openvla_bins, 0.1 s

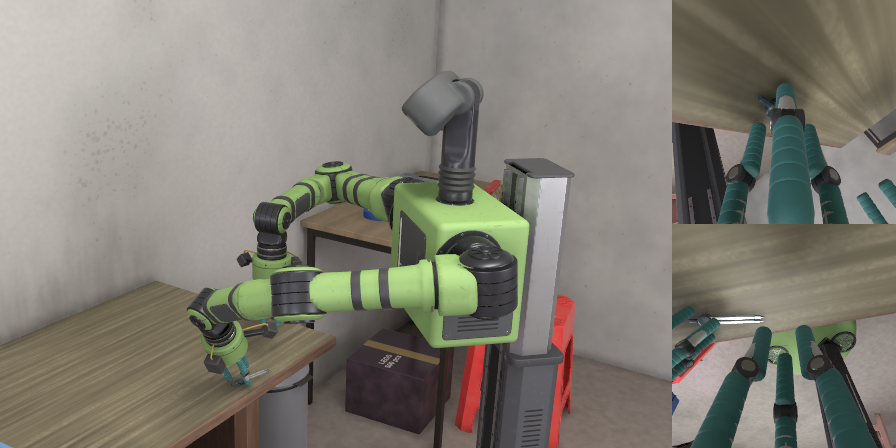R -141 206 1742, -3 95 31, 20 -29 93, 24. L -201 314 1671, 18 67 72, -66 -46 59, 38. Camera 1563, 3 -95 -31

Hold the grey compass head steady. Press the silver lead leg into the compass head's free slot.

128 127 128 128 128 128 61 126 117 119 128 128 128 94
